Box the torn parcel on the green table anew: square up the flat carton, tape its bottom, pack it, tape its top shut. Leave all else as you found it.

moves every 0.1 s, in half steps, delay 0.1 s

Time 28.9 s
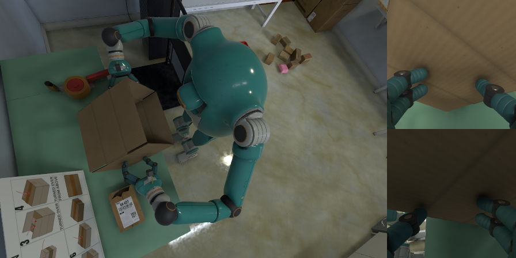C567 R458691351527559424406501467061t500460646i512539646m488538647e477689453 L477689277453547575588523541060t500539645i512462646m488462647e573692236

R491490491499490502500 L481490518515498467500
R492494490 L480494515517498466500i500500501
R492496490498492499500 L480498515517498466500t500501501
R492500490498492499500 L479502517515498467500
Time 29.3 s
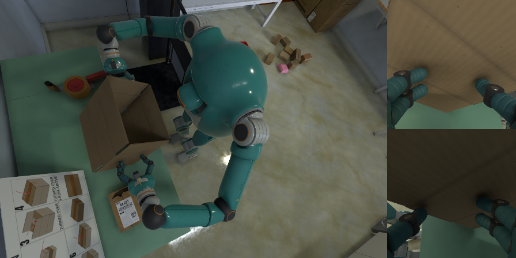C567 R455690351528560425406500465061t500460646i512538647m488538647e475688452 L475687278463549578590499544060t500539645i512462646m488462647e566688234

R492504490 L479506517515498467500
R492508490 L479508517517500468500
R492512490497490501500 L482512516517500466500
R490516489 L482518516516498465500
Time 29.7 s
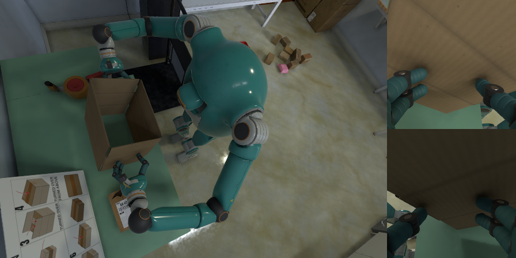C567 R451691352529559425406500465061t500460646i512538647m488538647e474687451 L472688278474549583586473543060t500539646i512462646m488462647e558685234

R490518489 L479522517515498467500
R492520490500492500500 L479524517515498467500
R493522490 L482522516514498469500
R499514488 L486516516509498480500
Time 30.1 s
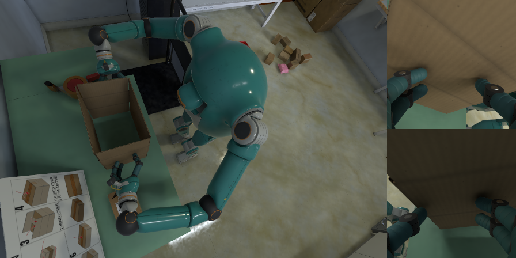C567 R447696352530559425407501463060t500460646i512538647m488538647e474688450 L469693279486545588574446539060t500539646i512462646m488462647e549684236

R506504487497492501500 Lt500502501
hold
R510498487
Li500500501
L495502515
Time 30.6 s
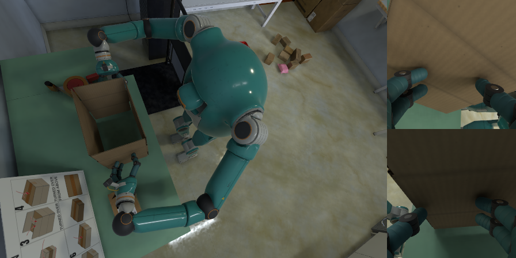C567 R447696353530559425407500463060t500460646i512538647m488538647e474689449 L468694279487544589572443539060t500539646i512462646m488462647e548684236

R510506487i500500501 L495508515t500501500
R510514487 L495514515
R510518487 L495518515502500501500
R508516486 L495518515
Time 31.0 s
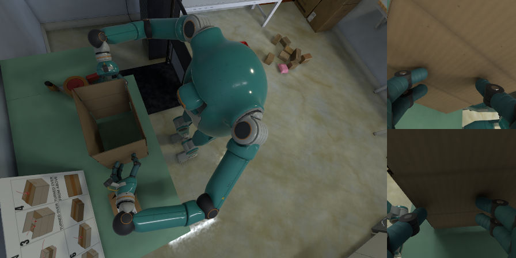C567 R447698353530559425407500463060t500460646i512537646m488538647e474689449 L468696279487544589572443539060t500539646i512462647m488462647e548685237

L496512514
R510502487
hold
Li500499501
R507498490t500496500i500505502m500504500 L497500512t500506500i500495501m500496500
R498494505t500488500i500516501m500513500 L506498496t500516500i500484501m500488500
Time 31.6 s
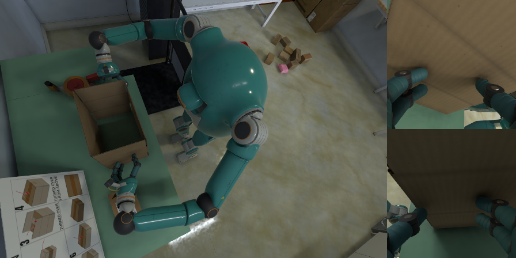C567 R447700353530559425407500462060t500460646i512538646m488538647e475690449 L468698279487544589572443539060t500539645i512462647m488462647e549686237

R487490520498492504500t500480500i500527500m500521500 L515492481498498499500t500525499i500472499m500480500
R471478526500488509500t500475500i500530498m500523500 L524478471495494498500t500530498i500470498m500477500
R462460522502486516500t500476499i500522498m500525499 L529460474490492498500t500525499i500481499m500475499
R456442511501482522500t500484499i500512499 L532442482486490496500t500513500i500488499
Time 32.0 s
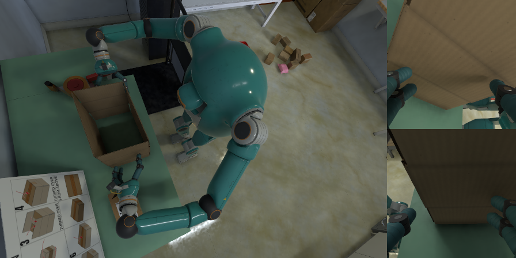C567 R443697357532560427410496457110t500437646i512567647m488561647e472686449 L472694275485546588571443542113t500567645i512434647m488440647e554683234

R453430503501480527500 L533432491483486494500t500503501i500495500
R448426499500478529500t500497500 L533426495482484492500t500499501
R450426495500478529500 L532426497484486493500
R451426491500478529500 L529424500483486494500
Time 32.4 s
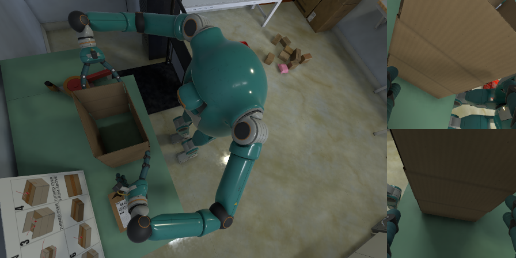C567 R433684357531566431418481445126t500425645i512574646m488574646e464678445 L478682273479556580564446555126t500575646i512426646m488426646e560676228

R456426485502480529500 L527426508483486494500
R466428467500480529500 L517428525485486495500
R478432451501480527500 L506432544485486493500
R487436431502482525500 L496434562485488493500
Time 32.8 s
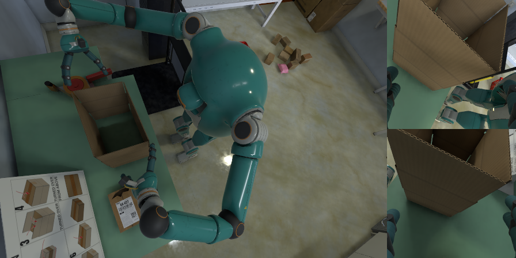C567 R424667352526573437436464432126t500425646i512574646m488574646e452662431 L483665276473568568554453569126t500575646i512426646m488426646e561662223

R494440425500484524500 L491440568487490494500
R498464451500490515500 L493464545493492497500
R499486482 L499486517
hold
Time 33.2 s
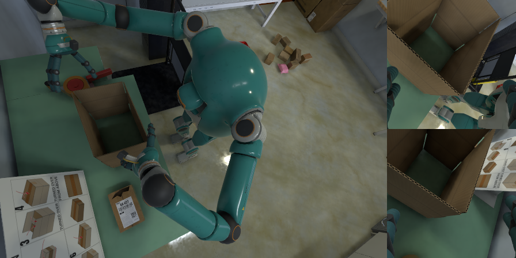C567 R422657340522577440448457426126t500425646i512574646m488574646e449655421 L482655286471575560548457577126t500575646i512426646m488426646e554654223

L500500500
R501504498 L498504504
R508522482498496499500 L495522520500498500500
R517540462499494497500 L492538538500494500500
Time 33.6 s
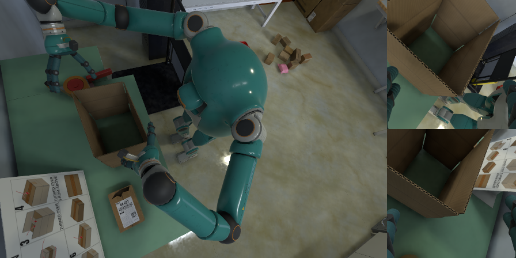C567 R422657340522577440448457426126t500425646i512574646m488574646e449657421 L482656287470574560547457577126t500575646i512426646m488426646e554655223

R522538451501494498500 L485536548500494500500
R524522447 L479524552
R526514446 L476514553
R528516447 L474516554
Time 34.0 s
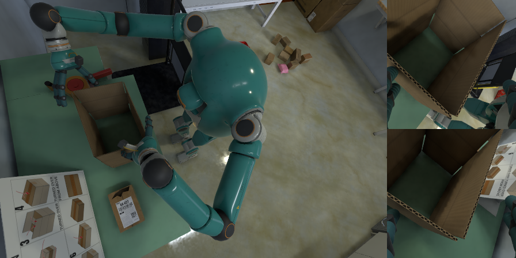C567 R426664331525577441451457424126t500424646i512574646m488574646e449660416 L479662296469574559545457578126t500575646i512425646m488426646e549658225

R527528449 L473526551
R526540452t500503501 L475538546i500504502
R522548461t500504501 L480546535i500505502
R514550473 L484548526502500501500i500504502
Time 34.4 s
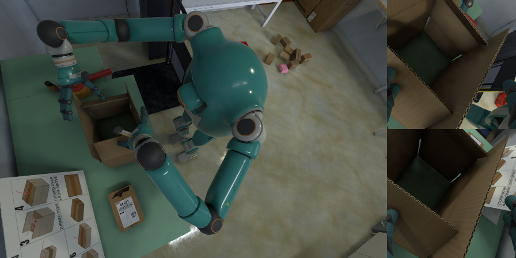C567 R432670320525577442451458423126t500423645i512574646m488574646e450664409 L473668307468575558545458579126t500575646i512425646m488425646e540661230

R510550483496498500500 L489548515502498501500i500501501m500501501
R509544489496494500500t500504502 L490544507504494502500i500499500
R512532499496488498500t500505502 L485532495505488502500
R517516510494484499500t500504502 L480516487507484503500m500503502
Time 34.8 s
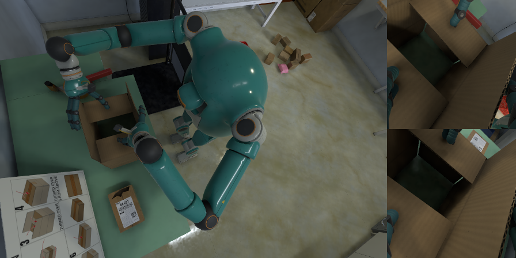C567 R435678317528577442454458422126t500425645i512574646m488574646e451668408 L471677310465574557543458580126t500575646i512426647m488425646e541666231

R523508517496486500500 L476508480502486495500
R524508520500488504500t500499500 L475506478497488483500
R518506519505486509500t500496499i500498501 L480506480494486475500t500499500m500495498
R509504519508480512500t500493498i500497502 L489504480491482472500m500492497
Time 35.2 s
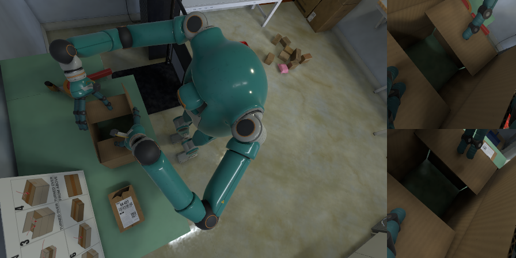C567 R439679320533576444462457418126t500432648i512577645m488574646e451669410 L467678307464577553532457584126t500577645i512426647m488433650e538664232

R502500516511474514500t500491497i500494502 L496502480488478473500t500497501m500490496
R499498517516470514500t500490496i500492503 L499498482484474473500t500495502m500488495
R496494514522470514500t500490496i500490504e485442476 L501494483479474478500m500487495
R494490513527472512500t500490495i500489504e483422475 L502492486474476480500t500493503m500487495
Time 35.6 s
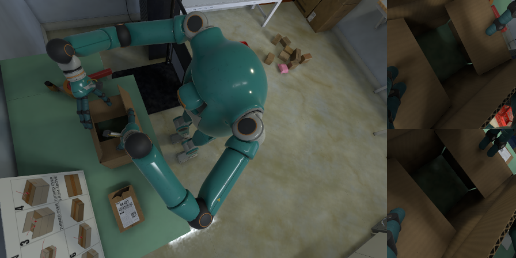C567 R439679322534584458479463410126t500430648i512580644m488574646e449661406 L467677305472587540513462592126t500579644i512426647m488431649e531656234

R495488511533476510500t500490496i500488505e487418466 L501488487472478485500m500488495
R499486508533480508500t500495497i500486505e495424458 L500484489468480492500t500491503m500499499
R501484507535482505500t500502501i500484507e501430450 L500482491464480497500t500490504m500505502
R504484506538484504500t500505502i500482507e506432443 L499482493461482498500t500489504e460440530
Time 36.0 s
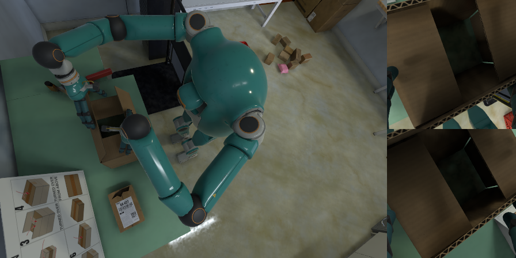C567 R438675324533593482494484402126t500420643i512581643m488574646e447645397 L468674303475595517499483598126t500579643i512426647m488421645e523645238

R507486503539488502500i500481507e512440440 L497486497461484498500e462430531
R509488504538490499500i500480507e517446438 L494488495463486499500t500489505m500502501e467426534
R515498507532490497500i500479507e515458452 L486496492467492501500t500489505e475436531
R522506510523490497500i500479507e510468474 L479506488472498503500t500489505m500501500e483450523
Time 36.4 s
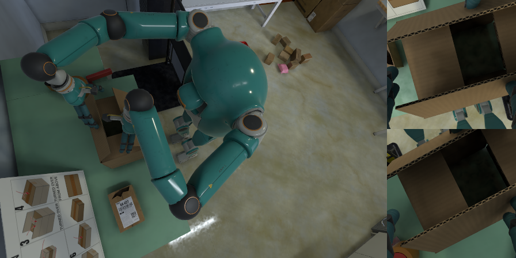C567 R439672325534594508500509400126t500425645i512579644m488574646e450633385 L467671302474596490491508599126t500577644i512426647m488425647e517631245

R529520513510488498500i500479507e499486508 L476522485485502504500t500488504e497474507
R533530515496486494500i500481506e491498535 L475534482498504505500e509500491
R532542517490490489500e487510544 L477544479504506506500
R528542515488496484500e489514543 L480544482506508505500
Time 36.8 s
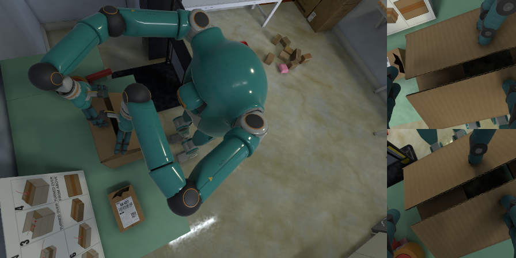C567 R445676327536592512507511401126t500425645i512567649m488574646e449632391 L463676300470594485495514599126t500573646i512426647m488426647e518630244

R517528510i500493502e493510525 L487530485
Ri500499500m500498501 L493514490499500502500t500494502
R504508502i500503499m500496502 Lt500495502
Ri500510497 Lt500496502
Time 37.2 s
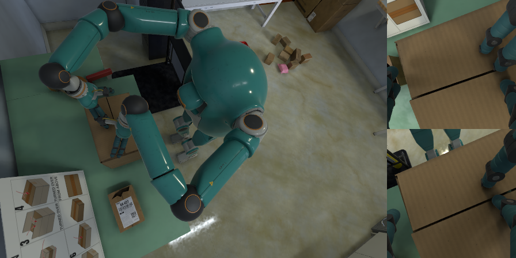C567 R448680329541591507508505400126t500425645i512560651m488578645e448633394 L460680299468594489498510599126t500571647i512426647m488426647e519633242

R500498500i500512496m500494503 L502496496t500495500i500504500m500504500
R489462500502500496500i500510497m500494503 L511458500499500502500t500490499i500512500m500512500
R479424497502504496500i500506498m500494503e512446483 L523414508500502504500t500491499m500512500
R479416504501512498500m500493503e511438496 L526392510501504512500t500491499i500510499m500511499
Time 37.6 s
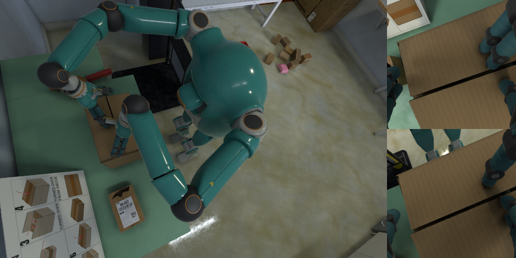C567 R447677328542590507508504400126t500425645i512571648m488577646e448632394 L461677299467594490498510599120t500569646i512431647m488432647e520631242

R482428512498522499500m500498501e506456516 L524396511504508520500t500493499i500510499m500511499
R485454524497532497500m500501499e496482542 L520408509507512527500t500494500i500511500m500511500
R486464531495538496500m500503499e494486563 L516408509509516535500t500495500i500512500m500513500
R490478537494540495500 L514414508509518539500t500494500i500512500m500513500
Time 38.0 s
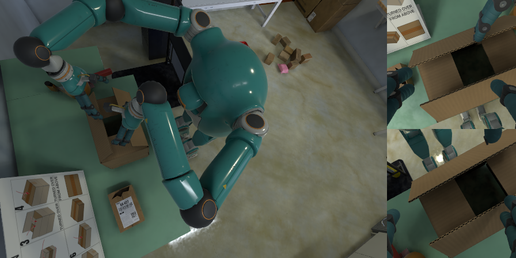C567 R443661330544590499492503400126t500425645i512574647m488571648e449622397 L466654301453588495502507600095t500558646i512445647m488446646e526621239

R492478538494544495500m500502499 L514412508510518542500t500493500i500511500m500512500
R492480538494544495500 L514414508511518540500t500492500i500512500m500512500
R489488539494544495500 L513424506511516538500t500491500i500512500m500512500e553496474
R479500543494544495500 L507452503507510523500t500491500i500512500m500510500
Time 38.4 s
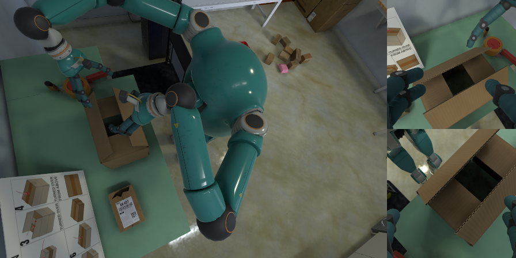C567 R441657338544588481462500408126t500425645i512574647m488574647e449621414 L468635304430571509515502599073t500550646i512459647m488461646e536618233

R471514546494544495500 L502484501503504508500t500491500i500505500m500505500
R458534549494542495500 Lt500491500i500505500m500503500
R447546551493542497500 Lt500488500
R441556553495542498500 L500500500t500497499i500504499m500504499
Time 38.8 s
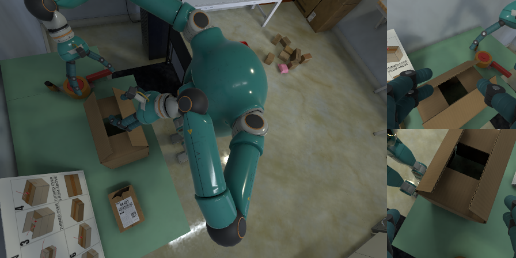C567 R435660347537586464434497425126t500425645i512574647m488574647e451623431 L469629304424563515519500598053t500540646i512469647m488470646e540618230

R439560554495542496500 Lt500489498i500511498m500511498
R437562553494542495500 Lt500498500i500502500m500501500
R436566555493542497500 Lt500488498i500506499m500505499
R436566555495542498500 Lt500500501i500495501m500495501
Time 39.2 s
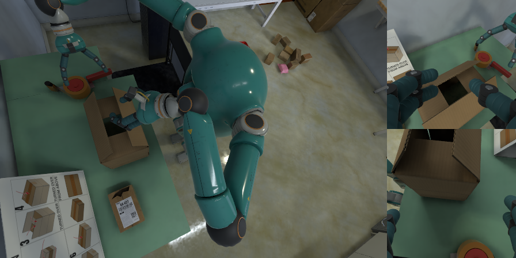C567 R420674359525582448412497453126t500425645i512574647m488574647e456630446 L469629304424563515519500598037t500530645i512476646m488476646e540618230

R436564555495542498500
R439564554495542498500 Lm500495501
R439564554495542496500
R440566550495540498500e510518517 Lt500501500
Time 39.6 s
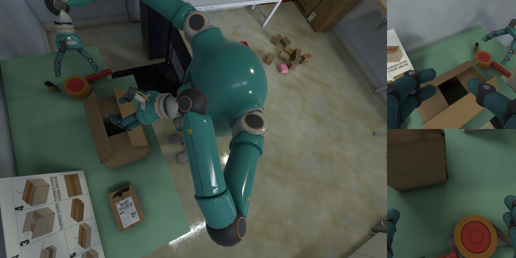C567 R406687371509579440402498482126t500425645i512574647m488574647e459636453 L469629304424563515519500598040t500529646i512472647m488472646e540618230

R444572547495538498500
R454578539496532498500
R466582531496524498500
R481552518498514499500
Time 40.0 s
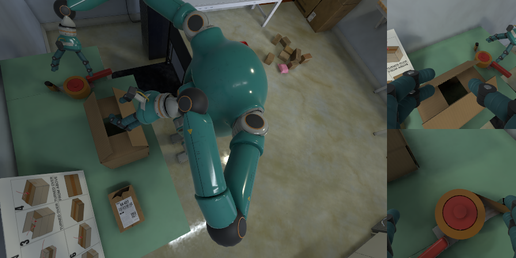C567 R395703380495577437400500508126t500425645i512574647m488574647e460642455 L469629304424563515519500598041t500530646i512472647m488471646e540618230

R493518506
hold
hold
hold
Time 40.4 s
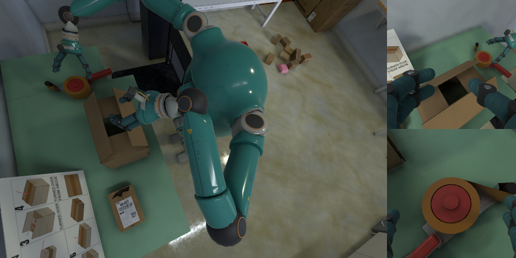C567 R393708381492577436401500512126t500425645i512574647m488574647e460643454 L469629304424563515519500598041t500530646i512472647m488471646e540618230

hold
R500530489
R501558478
R500568476
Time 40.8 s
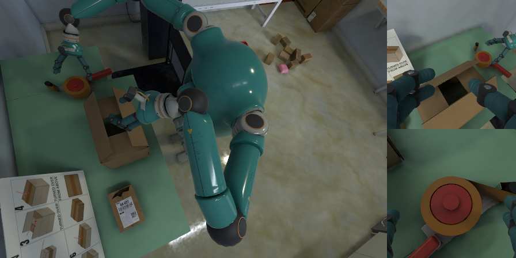C567 R394714379493577437401500512126t500425645i512574647m488574647e459647453 L469629304424563515519500598041t500530646i512472647m488471646e540618230

R496554479
R498546479e489522480
R499538482e491516481
R499524488
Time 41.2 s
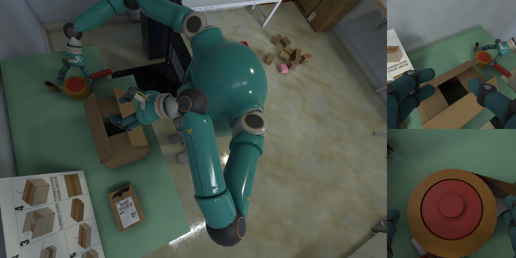C567 R393724375493577436401500512126t500425645i512574647m488574647e457653448 L469629304424563515519500598041t500530646i512472647m488471646e540618230

hold
R502502501500502500500
hold
R500500500
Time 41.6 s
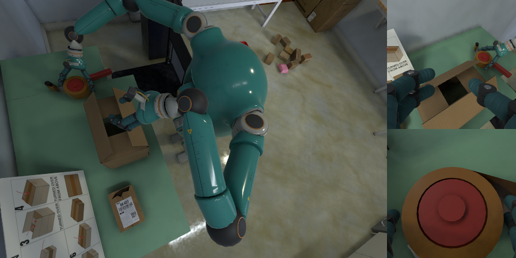C567 R393725374492577436401500512126t500425645i512574647m488574647e457653448 L469629304424563515519500598041t500530646i512472647m488471646e540618230

Rt500505500i500496500m500496500
Rt500512500i500488500m500488500
Rt500512500m500488500
Rt500510500i500490500m500489500
Rt500507500i500490500m500489500
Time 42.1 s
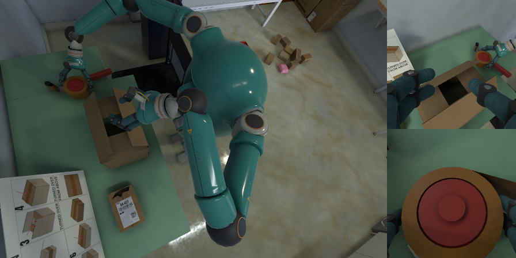C567 R393725374492577436401500513106t500438646i512561647m488561647e457653448 L469629304424563515519500598041t500530646i512472647m488471646e540618230

Rt500505500i500496500m500501500
Rt500498500i500501500m500501500
Rt500507502i500494501m500492501
Rt500520503i500483502m500480502
Rt500530501i500475501m500474501
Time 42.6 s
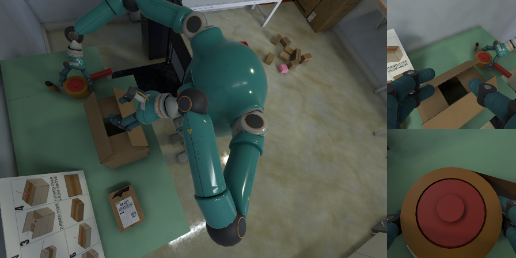C567 R393725374492577436401500513103t500439646i512559647m488560647e457653448 L469629304424563515519500598041t500530646i512472647m488471646e540618230

hold
Rt500532499i500473499m500473499
hold
Rt500531499
hold
R500492500 L497500507
R500454500 L482504540
R498408499 L466508577
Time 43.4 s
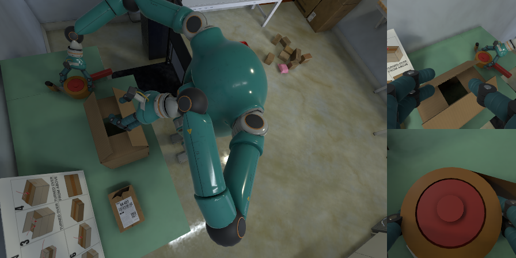C567 R393724374492577437401500512099t500441646i512557647m488557647e457651449 L468629305424563515519500598041t500530646i512471647m488471646e536618233

R496382500 L457512597
R501384503 L459512591
R502386501e506442511 L477508556
R502388496e507448508 L494502517
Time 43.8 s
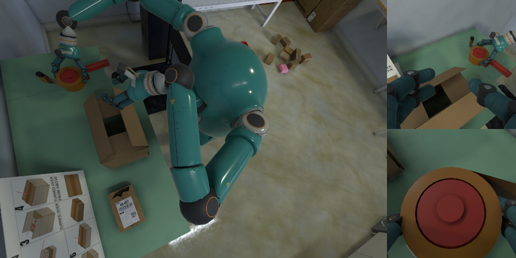C567 R393701375492577436401500513099t500441646i512557647m488557647e459639452 L460631324424563515519500598041t500530646i512471647m488471646e520616246

R507392490501502498500e505452502 L501500498
R513402482499506497500e507456503
R519416471500512496500e506460501
R529430460501518492500e505462498
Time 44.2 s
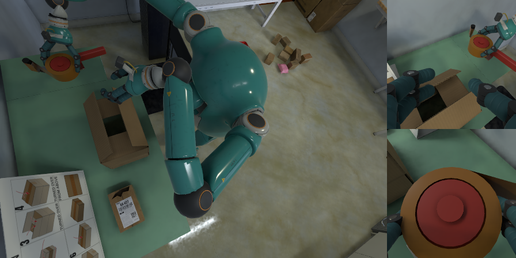C567 R395679372490577437401501516099t500441646i512557647m488557647e460629453 L460631325424563515519500598041t500530646i512471647m488471646e520616246

R539438443502526490500
R546452431502530490500
R552456423501532487500
R554460419501534487500
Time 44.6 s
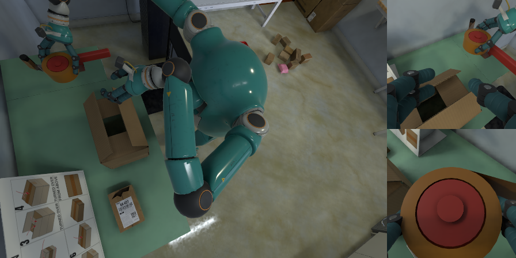C567 R403668359484579441407507535099t500441646i512557647m488557647e460622450 L460632325424563515519500598041t500530646i512471647m488471646e520616246

R554462419501536487500
R556462420502536486500e485460450
R556462420502536486500e484458438
R556462418502536486500e484462429
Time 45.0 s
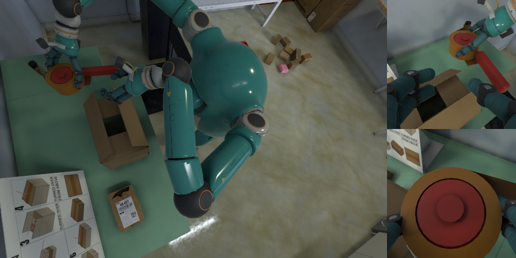C567 R414660342476582447420514558099t500441646i512557647m488557647e457614440 L460632325424563515519500598041t500530646i512471647m488471646e520616246

R554462419501536487500e487460422
R551466424501534487500e492460420
R532480453501522492500
R512488483
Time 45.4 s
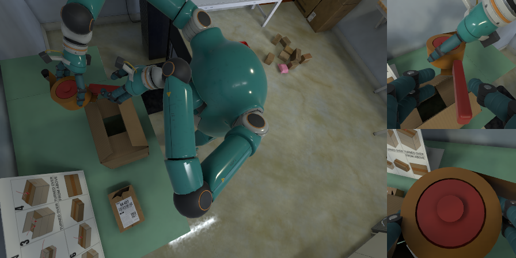C567 R424654327472585455437519575099t500441646i512557647m488557647e455608427 L460632325424563515519500598041t500530646i512471647m488471646e520616246

hold
R498498504
hold
hold
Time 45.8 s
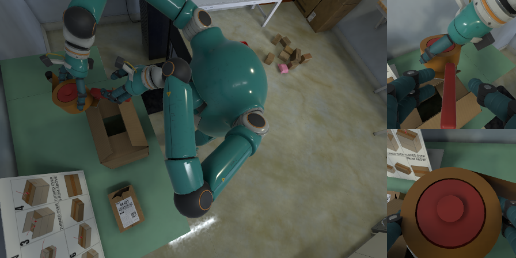C567 R425653325471585456440519577099t500441646i512557647m488557647e455607425 L460632325424563515519500598041t500530646i512471647m488471646e520616246

R503496499
L503500499
hold
hold
